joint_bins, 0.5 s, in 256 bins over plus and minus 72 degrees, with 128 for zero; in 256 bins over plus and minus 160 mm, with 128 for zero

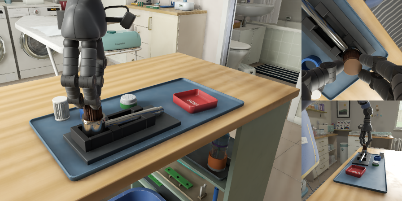R joints 123 7 -99 110 -72 29 75, 573 175 117, -1 2 -100, -51 86 3, 25, tips 0 -25 176, 15 22 177, -15 23 178. Torso joints 464. Camera 208 477 321, 54 -73 -42, -80 -60 2

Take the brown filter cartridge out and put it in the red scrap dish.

133 128 126 129 131 130 216 17 128 128 128 128 128 128 128 128 128 128
